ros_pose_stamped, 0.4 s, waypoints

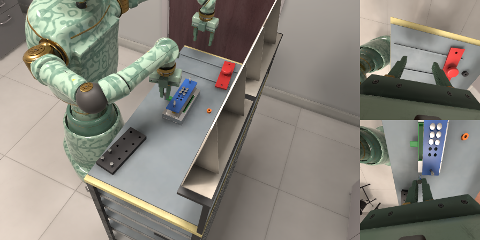R 491 -80 150, -1 0 -100, 97 24 -1, 12. L 484 333 129, -1 -1 -100, 100 -1 -1, 65. Base. Camera 845 -808 984, -23 59 -77, 91 41 4
right_pose: {position: {x: 0.4908, y: -0.0804, z: 0.1498}, orientation: {x: -0.617, y: -0.787, z: 0.004, w: 0.003}}
right_gripper: {position: 0.0117}
left_pose: {position: {x: 0.4843, y: 0.3326, z: 0.1287}, orientation: {x: 0.711, y: 0.704, z: -0.005, w: 0.001}}
left_gripper: {position: 0.0654}
base: {forward: 0.0000, left: 0.0000, turn_left: 0.000}

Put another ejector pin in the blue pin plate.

right_pose: {position: {x: 0.5160, y: -0.0176, z: 0.1300}, orientation: {x: -0.631, y: -0.776, z: 0.000, w: 0.004}}
right_gripper: {position: 0.0096}
left_pose: {position: {x: 0.4844, y: 0.3315, z: 0.1292}, orientation: {x: 0.708, y: 0.706, z: -0.001, w: 0.000}}
